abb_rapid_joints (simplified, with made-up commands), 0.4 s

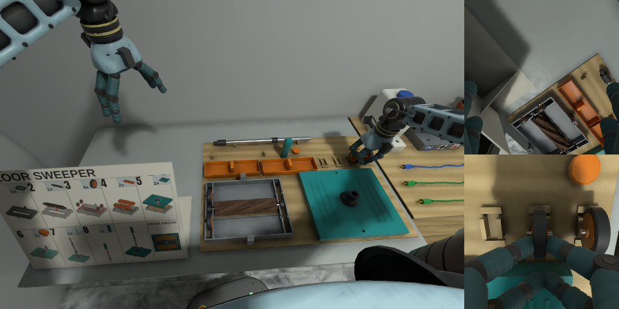R joints 88 82 -114 73 -83 66 -88, 409 -579 60, 0 0 -100, -20 -98 0, 6, tips 19 -12 130, 19 10 130, -19 7 129, -19 -4 129. L joints 105 18 -87 62 -81 103 -4, 558 98 340, 0 0 -100, 64 -77 0, 112, tips 19 66 131, 19 -66 131, -19 -66 131, -19 66 131. Torso joints 729. Base. Camera 126 -22 622, 59 -16 -79, -26 -97 0
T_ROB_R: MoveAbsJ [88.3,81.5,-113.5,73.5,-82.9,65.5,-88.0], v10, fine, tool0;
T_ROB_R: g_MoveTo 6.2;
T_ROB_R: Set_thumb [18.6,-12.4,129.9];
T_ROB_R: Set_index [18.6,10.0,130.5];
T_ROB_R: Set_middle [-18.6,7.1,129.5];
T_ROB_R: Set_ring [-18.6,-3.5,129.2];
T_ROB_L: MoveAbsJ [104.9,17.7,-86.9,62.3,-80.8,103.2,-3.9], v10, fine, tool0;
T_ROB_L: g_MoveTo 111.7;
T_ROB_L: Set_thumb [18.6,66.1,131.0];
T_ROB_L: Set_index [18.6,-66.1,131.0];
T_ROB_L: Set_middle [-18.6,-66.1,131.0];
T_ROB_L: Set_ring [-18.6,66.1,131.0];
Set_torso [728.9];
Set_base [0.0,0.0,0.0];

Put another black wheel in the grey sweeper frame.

T_ROB_R: MoveAbsJ [93.5,86.6,-109.5,83.6,-87.7,75.9,-81.9], v150, fine, tool0;
T_ROB_R: g_MoveTo 0.0;
T_ROB_R: Set_thumb [18.6,1.0,124.1];
T_ROB_R: Set_index [18.6,-11.4,119.1];
T_ROB_R: Set_middle [-18.6,-11.0,119.6];
T_ROB_R: Set_ring [-18.6,14.2,118.7];
T_ROB_L: MoveAbsJ [104.9,17.8,-86.9,62.4,-80.8,103.2,-3.8], v10, fine, tool0;
Set_base [-0.1,-0.1,0.0];
